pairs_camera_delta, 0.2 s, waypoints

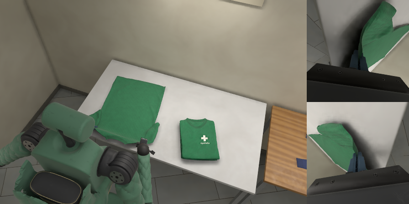R -89 311 1960, -10 -10 99, -27 96 7, 3. L -457 202 2033, 48 7 88, 27 -96 -7, 3. Base. Camera 2609, 2 -60 -80

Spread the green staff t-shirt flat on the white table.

R: position x=-1 y=+1 z=-1 rotation rx=+0.1 ry=-0.1 rz=-0.1 grip=-3 | L: position x=+0 y=+0 z=+0 rotation rx=+0.0 ry=+0.1 rz=+0.0 grip=-1 | base forward=+0 left=+0 turn_left=+0.0
